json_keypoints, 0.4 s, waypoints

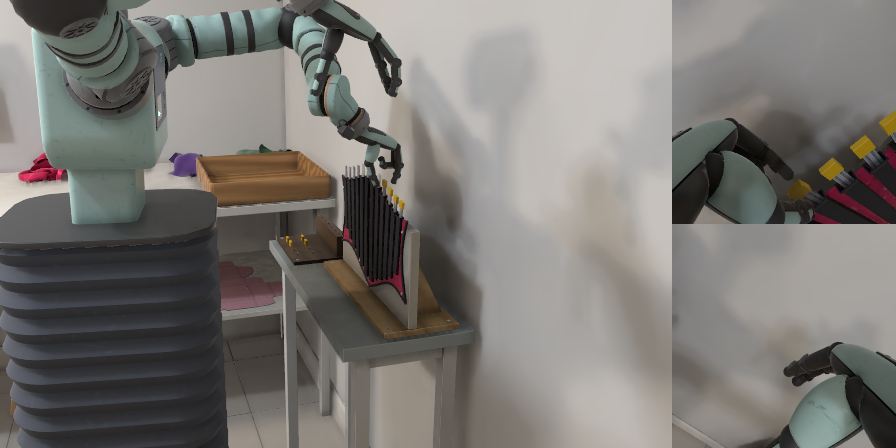R 359 -336 483, 0 0 -100, 100 0 0, 81, tips 13 -10 103, 18 89 104, 3 90 105. L 486 37 265, 8 7 -99, -98 -19 -9, 14, tips 13 -21 104, 13 -57 105, 6 -37 59. Base. Camera 201 -1249 581, 14 95 -29, 99 -15 0
{"right": {"points": [358.9, -336.0, 603.0, 308.4, -335.6, 483.1, 409.0, -335.7, 482.9], "thumb": [12.6, -10.4, 103.3], "index": [17.8, 89.0, 104.3], "middle": [3.4, 89.6, 105.3]}, "left": {"points": [476.0, 29.5, 384.8, 469.4, 34.1, 263.9, 502.4, 40.6, 267.1], "thumb": [12.7, -20.6, 104.4], "index": [12.7, -56.9, 105.2], "middle": [5.6, -37.0, 58.6]}, "base": [0.0, 0.0, 0.000]}

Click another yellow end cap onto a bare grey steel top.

{"right": {"points": [359.3, -335.8, 602.9, 308.7, -335.6, 483.0, 409.3, -335.6, 482.8], "thumb": [12.6, -10.3, 103.3]}, "left": {"points": [475.8, 30.6, 405.9, 470.5, 35.4, 285.1, 501.0, 41.5, 288.0], "thumb": [12.7, -22.9, 104.4], "index": [13.1, -55.8, 105.6], "middle": [5.6, -36.6, 61.4]}, "base": [0.0, -0.1, 0.000]}
